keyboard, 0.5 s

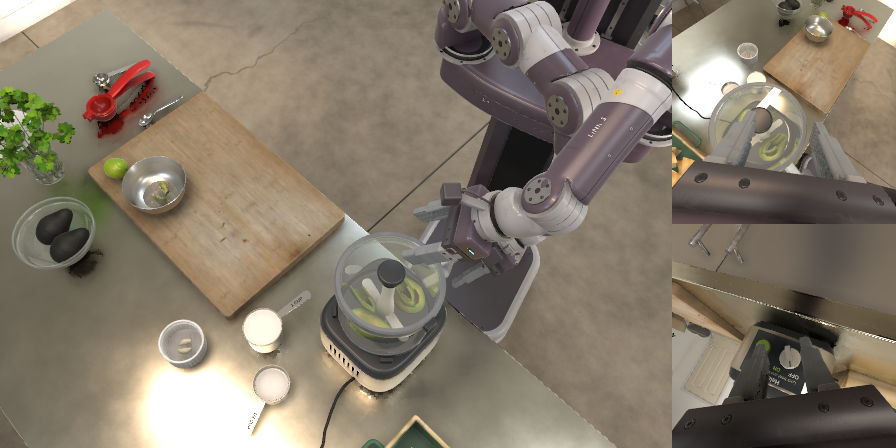R 232 1124 513, -76 60 -26, 60 50 -62, 39. L 123 804 429, -65 73 19, 29 0 96, 66. Base. Camera 1189, 0 87 49, 100 1 0

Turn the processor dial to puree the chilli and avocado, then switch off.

R> a11 f6 s8 x11 L> w1
